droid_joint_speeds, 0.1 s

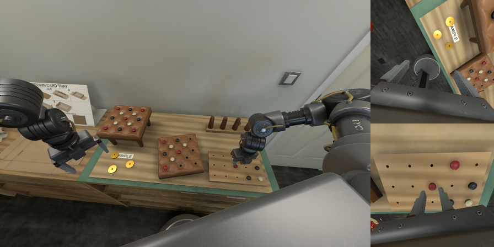R joints 78 60 -118 123 -60 -25 -24, 336 -379 84, 0 0 -100, -15 -99 0, 32. L joints 112 40 -117 125 -70 7 21, 440 271 284, 0 0 -100, 48 -88 0, 110. Torso joints 905. Base. Head -16 49. Camera 126 -22 748, 63 -18 -75, -27 -96 0

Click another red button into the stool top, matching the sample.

[-0.09, -0.03, -0.01, -0.09, 0.09, -0.04, -0.08, 0.71, 0.00, 0.00, 0.00, 0.00, 0.00, 0.00, -0.01, 0.00, -0.001, 0.000, 0.000, 0.00, 0.00, 0.00]
